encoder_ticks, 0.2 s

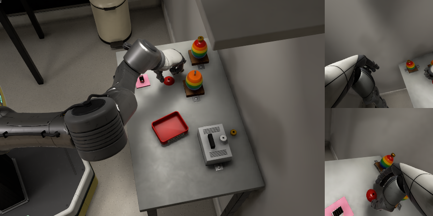R joints 112 66 -122 120 54 -39 87, 664 -195 43, 1 0 -100, 98 19 1, 46, tips 13 20 135, 26 82 136, 7 82 136, -11 43 72. L joints 107 40 -62 93 77 -97 74, 675 4 313, 0 0 -100, -100 0 0, 104, tips 9 10 133, 25 -112 135, 7 -113 135, -11 -113 131. Torso joints 565. Base. Camera 338 -782 969, 23 45 -87, 88 -47 -1
3326,2800,654,3417,2665,1599,3034,46,13,20,135,26,82,136,7,82,136,-11,43,72,3267,2499,1342,3101,2919,942,2888,104,9,10,133,25,-112,135,7,-113,135,-11,-113,131,565,0,0,2048

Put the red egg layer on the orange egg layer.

3326,2801,653,3417,2663,1602,3036,45,13,20,135,25,81,135,7,82,136,-11,43,72,3267,2499,1342,3100,2919,942,2888,104,9,10,133,25,-112,135,7,-113,135,-11,-113,131,565,0,0,2048
